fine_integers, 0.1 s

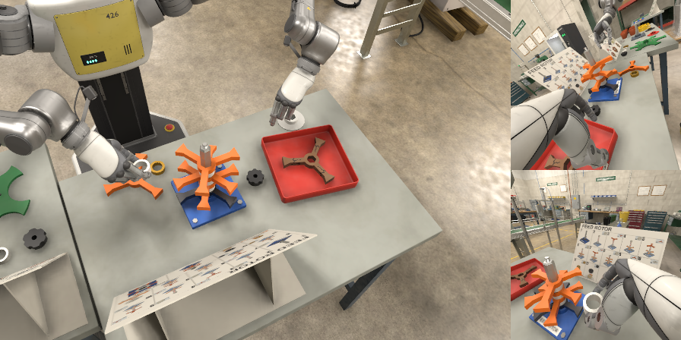R 610 -49 195, -8 53 -84, 99 15 0, 21, tips 14 24 134, 17 74 136, 7 49 68, -11 47 60. L 542 368 119, -7 -16 -98, -60 80 -9, 36, tips 13 -15 134, 16 -87 136, 7 -47 80, -11 -44 71. Base. Camera 1185 -100 997, -47 30 -83, 46 89 6
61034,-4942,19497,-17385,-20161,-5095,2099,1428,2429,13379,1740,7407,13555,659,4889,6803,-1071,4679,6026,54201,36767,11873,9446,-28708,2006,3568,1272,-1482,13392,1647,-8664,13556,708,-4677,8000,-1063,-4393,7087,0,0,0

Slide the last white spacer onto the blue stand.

61899,-586,22437,-16985,-20439,-4963,590,1625,4623,12799,1973,5260,12929,660,4831,6808,-1069,4607,6059,52682,40343,9905,7385,-29750,1166,3559,1244,-1423,13390,1674,-8626,13557,709,-4678,8009,-1065,-4402,7033,-11,11,2
